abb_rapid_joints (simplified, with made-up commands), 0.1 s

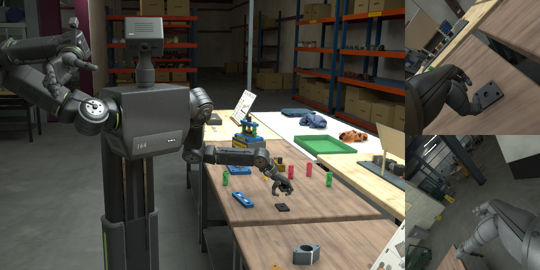R joints 43 131 0 138 -99 68 -9, 386 -371 639, 96 14 -24, 6 -95 -30, 81, tips 13 -10 103, 18 89 104, 3 90 105, -11 90 102, -24 88 86. L joints -39 15 51 109 22 -58 28, 181 583 54, -1 0 -100, -48 -88 0, 15, tips 14 -20 91, 14 -59 91, 5 -37 62, -8 -34 56, -18 -33 50. Torso joints 874. Base. Camera 1259 -686 714, -77 59 -23, 61 79 0
T_ROB_R: MoveAbsJ [42.9,130.8,-0.5,138.3,-98.5,68.4,-9.3], v10, fine, tool0;
T_ROB_R: g_MoveTo 80.6;
T_ROB_R: Set_thumb [12.5,-10.4,103.3];
T_ROB_R: Set_index [17.8,89.0,104.3];
T_ROB_R: Set_middle [3.3,89.6,105.3];
T_ROB_R: Set_ring [-10.6,89.9,102.2];
T_ROB_R: Set_little [-23.6,87.9,85.7];
T_ROB_L: MoveAbsJ [-38.8,15.3,50.7,109.0,21.8,-57.8,27.7], v10, fine, tool0;
T_ROB_L: g_MoveTo 15.1;
T_ROB_L: Set_thumb [14.2,-20.1,90.8];
T_ROB_L: Set_index [14.0,-58.9,91.1];
T_ROB_L: Set_middle [5.5,-36.7,62.1];
T_ROB_L: Set_ring [-8.1,-33.8,55.7];
T_ROB_L: Set_little [-17.6,-33.2,49.5];
Set_torso [874.1];
Set_base [0.0,0.0,0.0];

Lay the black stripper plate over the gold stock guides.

T_ROB_R: MoveAbsJ [43.1,131.2,0.2,138.6,-98.0,68.7,-9.0], v100, fine, tool0;
T_ROB_L: MoveAbsJ [-39.0,15.5,50.9,108.5,22.4,-57.3,27.4], v150, fine, tool0;
T_ROB_L: g_MoveTo 14.7;
T_ROB_L: Set_thumb [14.2,-20.2,90.8];
T_ROB_L: Set_index [13.9,-59.6,91.2];
T_ROB_L: Set_middle [5.5,-36.7,62.2];
T_ROB_L: Set_ring [-8.1,-33.8,55.8];
T_ROB_L: Set_little [-17.4,-33.2,49.6];
Set_base [2.2,-2.8,-0.8];
